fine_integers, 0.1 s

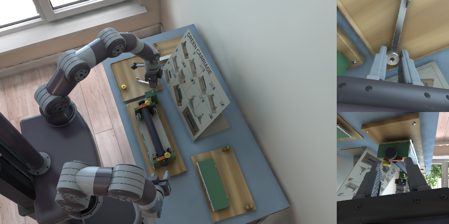R 358 -165 138, 35 63 -69, -94 24 -25, 46. L 492 333 27, -1 -1 -100, 61 79 -1, 25. Base. Camera 270 -590 1474, 14 45 -88, 94 -34 -2
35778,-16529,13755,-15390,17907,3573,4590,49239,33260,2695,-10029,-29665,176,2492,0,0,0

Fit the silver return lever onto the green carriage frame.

35742,-16563,13770,-15386,17902,3572,4590,48748,32252,7387,-8855,-30032,193,4,2,8,-1
